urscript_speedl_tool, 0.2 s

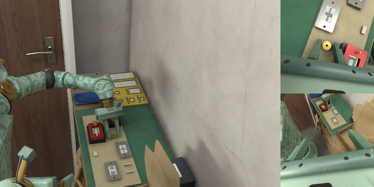R -191 628 512, 15 59 79, 98 -17 -6, 110. L -61 946 1027, 23 82 -52, -92 0 -40, 31. Base. Camera 970, 3 58 82, 100 -6 0

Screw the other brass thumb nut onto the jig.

speedl(in_tool([0.000, 0.000, 0.000, 0.00, 0.00, 0.00]), a=5) # right
rq_move(0) # right
speedl(in_tool([0.002, 0.003, 0.000, 0.00, 0.00, 0.00]), a=5) # left
rq_move(212) # left
set_base([0.000, 0.000, 0.00])
